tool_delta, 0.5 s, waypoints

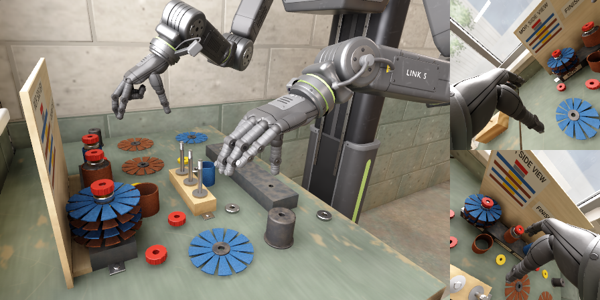R -164 162 575, 0 100 0, -89 0 -46, 81, tips 13 -11 103, 20 89 104, 5 90 105, -9 34 58, -18 32 54. L 44 178 365, -26 95 -14, 83 30 47, 81, tips 13 10 103, 18 -89 104, 3 -90 105, -11 -90 102, -24 -88 86. Base. Camera 358, 1 39 92, 100 -4 0

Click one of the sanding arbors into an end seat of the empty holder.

R499477521497501475477t500515501i500482501m500485500r500500497l500500496 L500500500 B500500500
